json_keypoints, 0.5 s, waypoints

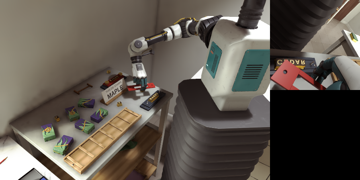R 262 -388 938, -1 1 -100, -20 98 1, 41, tips 15 19 124, 24 75 125, 6 75 125, -10 43 56, -22 42 51. Base. Camera 418 656 1654, -9 -81 -58, -100 9 4
{"arm": {"points": [263.1, -388.3, 1058.5, 268.4, -417.3, 938.3, 256.4, -357.7, 938.7], "thumb": [15.2, 19.2, 124.3], "index": [23.5, 75.0, 125.0], "middle": [6.2, 74.8, 124.8], "ring": [-10.1, 42.6, 55.9], "little": [-21.8, 41.7, 51.0]}, "base": [0.0, 0.0, 0.000]}

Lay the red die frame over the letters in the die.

{"arm": {"points": [263.1, -388.3, 1058.5, 266.9, -410.0, 938.3, 257.9, -365.1, 938.7], "thumb": [15.2, 39.2, 120.3], "index": [22.6, 65.2, 123.3], "middle": [6.0, 64.1, 122.0], "ring": [-9.6, 41.3, 57.1], "little": [-20.9, 40.4, 52.3]}, "base": [0.3, 0.6, -0.013]}
